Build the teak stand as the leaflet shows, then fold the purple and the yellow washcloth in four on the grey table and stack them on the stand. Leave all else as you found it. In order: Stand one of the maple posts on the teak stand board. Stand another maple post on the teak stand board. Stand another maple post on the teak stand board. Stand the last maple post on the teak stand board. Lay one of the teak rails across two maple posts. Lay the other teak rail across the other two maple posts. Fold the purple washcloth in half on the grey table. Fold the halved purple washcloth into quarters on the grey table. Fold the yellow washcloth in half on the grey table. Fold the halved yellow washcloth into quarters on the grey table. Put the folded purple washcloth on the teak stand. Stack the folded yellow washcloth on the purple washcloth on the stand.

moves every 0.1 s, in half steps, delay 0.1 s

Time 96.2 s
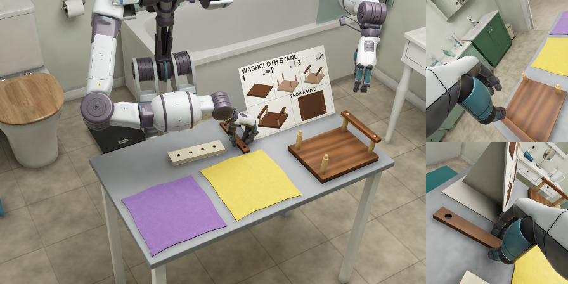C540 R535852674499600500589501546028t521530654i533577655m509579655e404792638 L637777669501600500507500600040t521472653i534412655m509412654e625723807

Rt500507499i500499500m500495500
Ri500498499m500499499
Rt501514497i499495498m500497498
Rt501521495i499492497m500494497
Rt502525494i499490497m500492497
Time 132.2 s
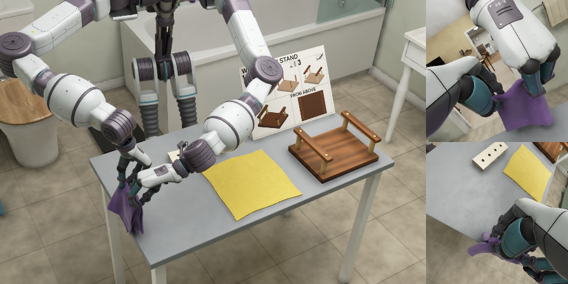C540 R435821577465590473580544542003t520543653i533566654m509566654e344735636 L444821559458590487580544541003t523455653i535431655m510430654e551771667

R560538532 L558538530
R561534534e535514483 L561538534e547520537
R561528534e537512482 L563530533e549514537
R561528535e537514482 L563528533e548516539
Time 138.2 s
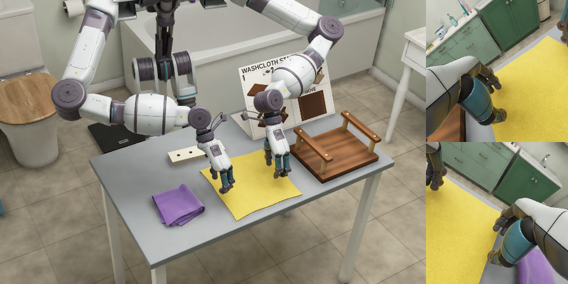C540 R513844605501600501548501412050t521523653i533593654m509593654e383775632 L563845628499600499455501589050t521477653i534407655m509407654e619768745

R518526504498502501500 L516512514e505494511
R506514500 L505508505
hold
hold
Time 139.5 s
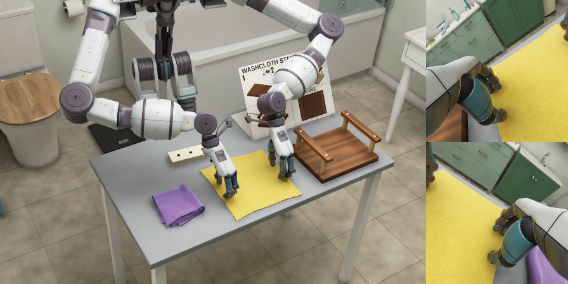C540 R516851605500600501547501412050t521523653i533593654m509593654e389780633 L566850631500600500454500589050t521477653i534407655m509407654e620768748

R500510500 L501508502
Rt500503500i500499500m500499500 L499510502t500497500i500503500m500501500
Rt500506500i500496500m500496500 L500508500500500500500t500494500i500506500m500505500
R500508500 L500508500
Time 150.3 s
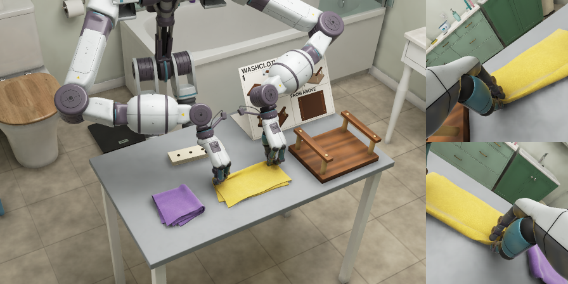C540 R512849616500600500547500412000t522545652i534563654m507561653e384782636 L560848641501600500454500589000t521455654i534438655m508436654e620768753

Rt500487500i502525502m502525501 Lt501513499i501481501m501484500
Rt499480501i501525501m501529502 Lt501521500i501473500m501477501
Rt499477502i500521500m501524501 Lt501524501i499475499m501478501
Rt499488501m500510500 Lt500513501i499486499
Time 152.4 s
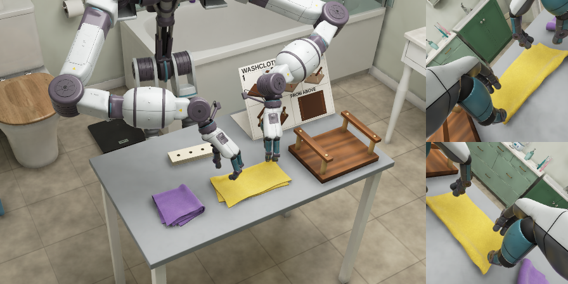C540 R518834613501600501577500436050t521523653i533593654m509593655e383768629 L556835639503600500491500600049t521477653i533407655m509407654e624757755

R527494493503462497500 L482494488500538500500
R527500493503462497500 L481500491500538500500
R529500492503460497500 L480500489500540500500
R528504495504460499500 L478502489500540500500
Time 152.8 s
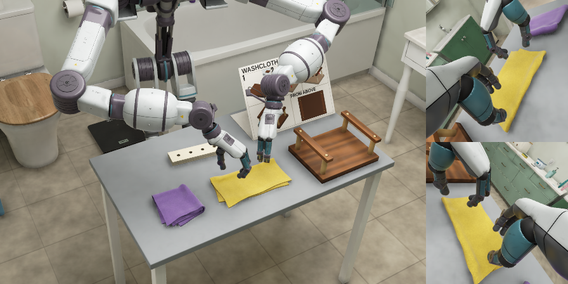C540 R524833611501600503592500460050t521523653i533593654m509593655e386762626 L552834637504600499519500598049t521477653i533407655m509407654e625755753

R528504495504462499500 L478504487499538502500
R530506494502462499500 L478506487499538502500
R530508494502462499500 L478508489500538500500
R530510496504462499500 L478510487500538500500e497488466
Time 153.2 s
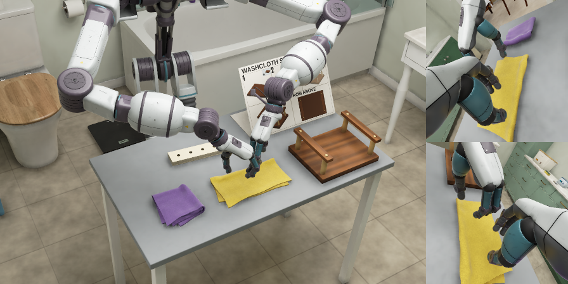C540 R530834610500600505599501487050t521523653i533593654m509593655e393759623 L547835635504600497546501589049t521477653i533407655m509407654e625753749

R530512496504462499500 L478512487500538500500
R532516496502462499500 L476514488498538501500
R534518497502462499500e563516504 L476516488498538501500
R534522497502462499500 L476520488500538500500
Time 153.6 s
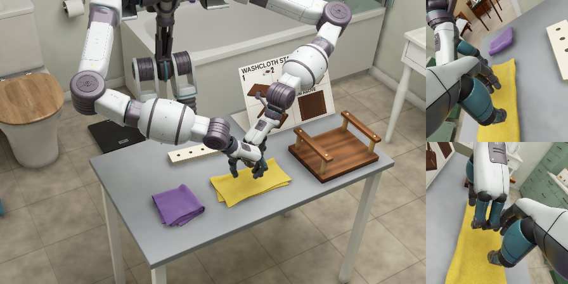C540 R536837609499600507599500515050t521523653i533593654m509593655e404762623 L542837632504600495569501572049t521477653i533407655m509407654e624752742

R532526498502464501500 L478522487499536498500
R529530499501468502500 L479526491500532500500
R524526498500476500500 L483524492500524500500
R518526499500484500500 L488522493500514500500
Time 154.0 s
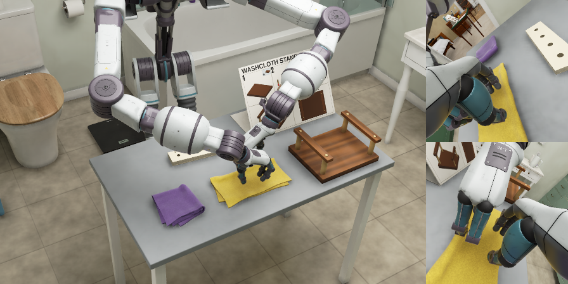C540 R543842609497600508592500540050t521523653i533593654m509593655e418766625 L538842630504600493585500552049t521477653i533407655m509407654e621754735

R513528501 L491526496500506500500
R509524502 L493522498e495506489
hold
L499500498
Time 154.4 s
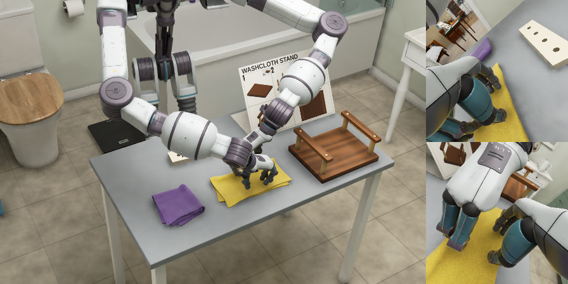C540 R546848609496600508588500547050t521523653i533593654m509593655e425770627 L536847629503600493589500546049t521477653i533407655m509407654e619757731

hold
hold
R501504502 L502502501
R502506501 L505504503499500498500
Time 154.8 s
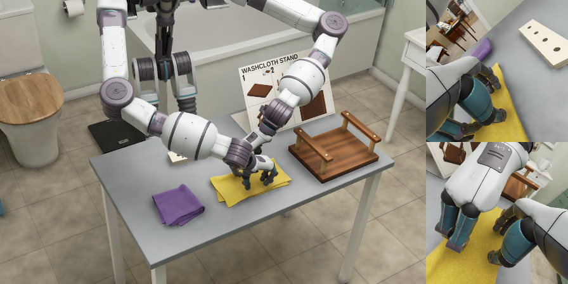C540 R546848609496600508588500547050t521523653i533593654m509593655e425770627 L535847629503600493589500546049t521477653i533407655m509407654e619756731

R502512501498502501500 L505512503
R502518501 L502520501
R501518502 L500520500
R500514500 L499514498
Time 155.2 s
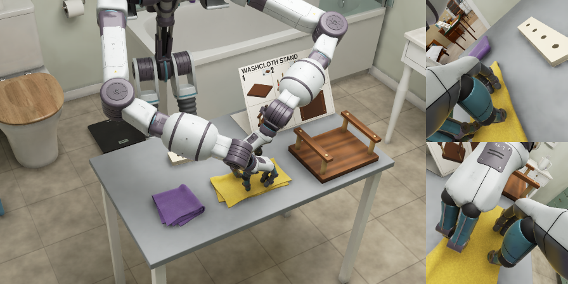C540 R546850609496600507589501546050t521523653i533593654m509593655e425771627 L536849629504600493589500546049t521477653i533407655m509407654e619757731

R498510501 L501508498
Ri501501500 L502508499
Rt500504500i500498500m500497500 Lt500497500i500503500m500503500
R499508498t500506500i500496500m500496500 Lt500495500i500504500m500504500
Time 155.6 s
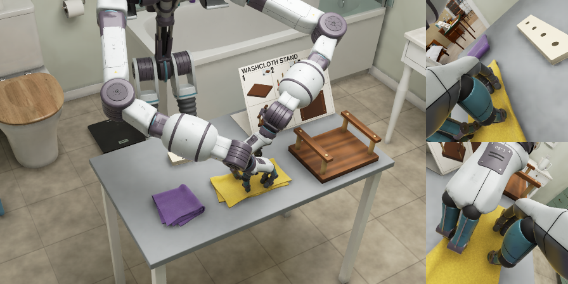C540 R546851610496600507589500546050t521523653i533593654m509593654e425772628 L536851629504600493589500546049t521477653i533407654m509407654e618758731

Lm500504500
Ri500496500m500496501 Lt500496500i500504500m500504500
Rt500504500i500496500m500496501 L502508499t500496500i500504500m500504500
R499506498t500504500i500496500 Lt500496500i500504500m500504500
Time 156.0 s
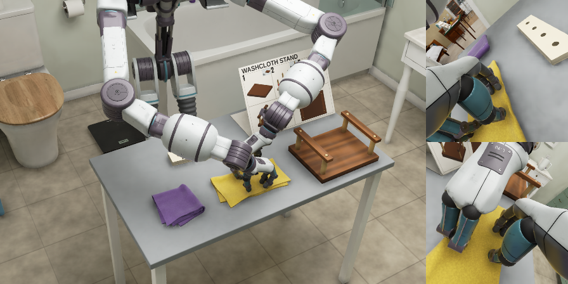C540 R546851610496600507589500546042t521527653i533589654m509589654e425772628 L536851629503600493589500546042t521473653i533410654m509411654e618758731

Rt500505500i500496500m500496500 L502506499t500496500i500504500m500504500
Rt500505500i500496500m500495500 Lt500496500i500504500m500504500
Rt500505500i500496500 Lt500496500i500504500m500505500
Rt500505500i500496500m500496500 Lt500496500i500504500m500505500
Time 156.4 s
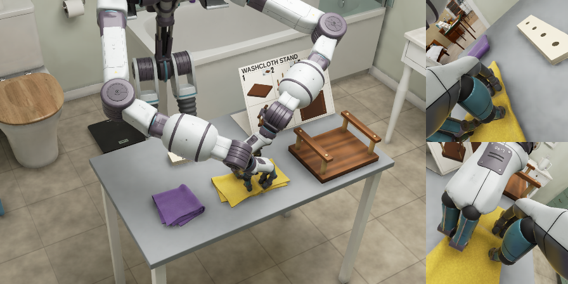C540 R546851610496600507589500546034t521530653i533584654m509585654e425772628 L536851629503600493589500547035t521470653i533413654m509415654e618758731

Rt500505500i500496501m500496501 Lt500495500i500505500m500505500
Rt500505500i500496500m500496501 Lt500495500m500505500
Rt500506500i500495500m500496501 Lt500495500i500505500m500505500
Rt500506500i500493500m500495500 L502508499t500495500i500505500m500505500
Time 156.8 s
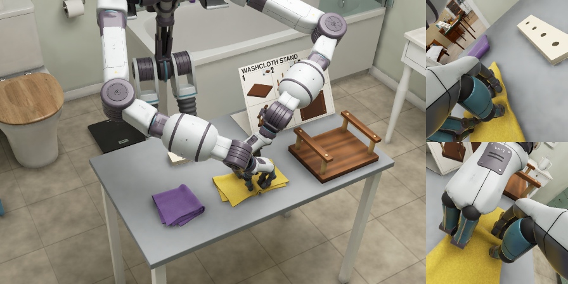C540 R546851610496600507589500546025t521535654i533580655m509580654e425772628 L536851629503600493589500547026t521466653i533418655m509421654e618758731

Rt500506500m500495500 Lt500495500m500505500
Rt500506500i500494500m500495500 Lt500495500i500505500m500505500
Rt500507499i500493499m500495500 Lt501494500i500505500m500506500
Rt500507499i500493499m500495500 Lt501494500i500505500m500506500
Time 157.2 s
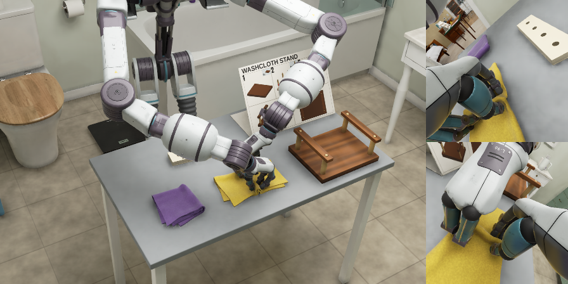C540 R546851610496600507589500546014t521540654i534574655m509575654e425772628 L536851629504600493589500547016t521461654i533423655m509426655e618758731

Rt500507499i500493499m500495500 Lt501494500i500505500m500506500
Rt500502499i500493499m500495500 Lt500493499i500506500m500507499
Rt500507498i499496499m500498499 Lt500497499i500506500m499503499
R498510499t501518495i498491497m499493497 L501508502i500507499
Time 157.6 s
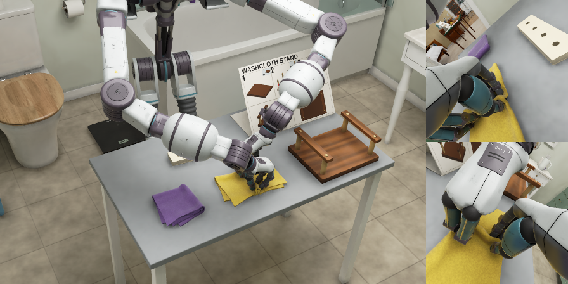C540 R546851610496600507589500546008t521542654i535569655m509571655e425771628 L536851629504600492589500547009t521458654i534427655m510430656e618758731

Rt503528491i497488495m499490495 Lt502487496i499506497m499508496
Rt503530489i497486494m499488494 Lt503477493i498509496m499513494
R499506498 Lt504469489i497512495m499516493
R499508498
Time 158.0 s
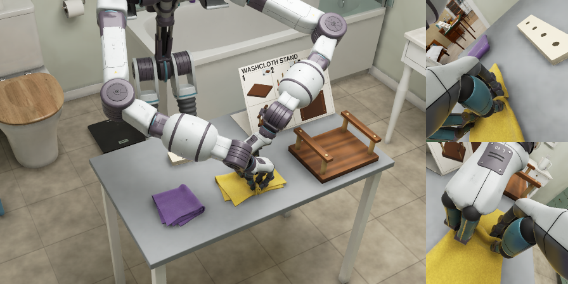C540 R546851610496600507589500546004t522544654i535568655m510570654e425772628 L536851629504600492589500546006t520457654i534431654m509431655e618758731

Rm498488495 Lm498515493
hold
hold
R499488498 L502488499501500502500
R499466498499500502500 L502466499499500504500
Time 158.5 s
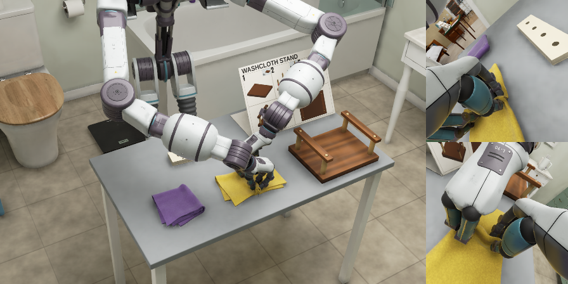C540 R546851610496600507589500546004t522545654i535568655m509570654e425772628 L536851629504600493589500546004t520456654i533431655m509431655e618758731

R499440498497500505500 L502440499497500505500
R498424501498498507500e499448482 L502426499497500505500
R494420500498498509500e497444480 L495420497498502507500
R486424493496500509500e493446481 L488426493496502509500
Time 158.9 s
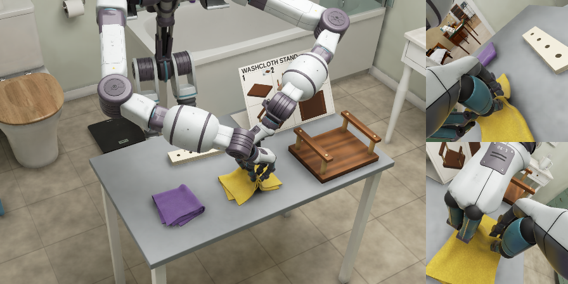C540 R546838610493600505589504546004t522545654i535568655m509569654e424765625 L536838628500600490589504546004t520456654i533431655m509431655e621755734

R467442484497500511500e481454482 L469442483495500512500
R449454472495500514500 L451456472493500514500
R437468467493500514500 L435470467493500514500e487510466
R433474464493500514500 L433476464493500514500e484512463
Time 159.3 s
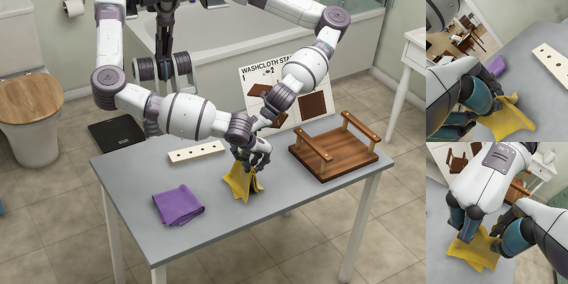C540 R538826606484599501588513546004t522544654i535568655m509569654e420755621 L528826624491599487588514545004t520455653i533431655m509431656e621752733

R434476462493500514500 L433476464493500514500e482514463
R433478464494500516500 L435480466493500514500e478520464
R435480466494498516500 L435482466491500515500e479522466
R437480467493498514500 L437482467491500515500e479520466
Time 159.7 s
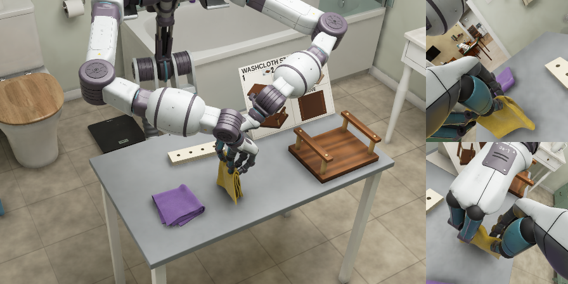C540 R523821598475597496586524545004t521544654i535567655m509569654e412748619 L514820617482597482586524544004t520455653i533431655m509431656e617755725

R447484473495500512500 L449486472493498512500m498516492
R461488479496500509500 L461488479496498509500
R481494491498500507500 L481494491497500505500
R495498497 L493498498
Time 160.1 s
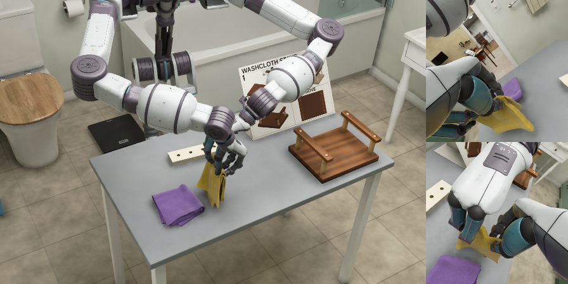C540 R513818593468595492584532544004t521544654i535567655m509569654e407743618 L503817611475594479584532544004t519455653i533430655m509431656e613758719

hold
hold
hold
hold
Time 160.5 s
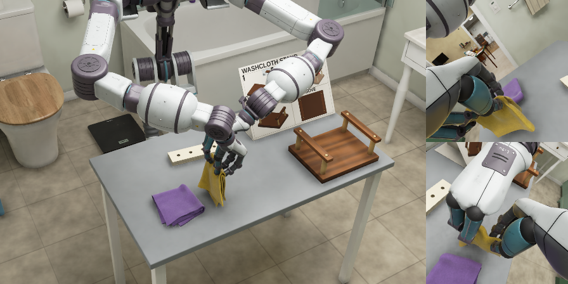C540 R513817593467594492584533544004t521544654i535567655m509569654e407742618 L503817611474594478584533543004t519455653i533430655m509431656e613759718

hold
L501502502
hold
hold
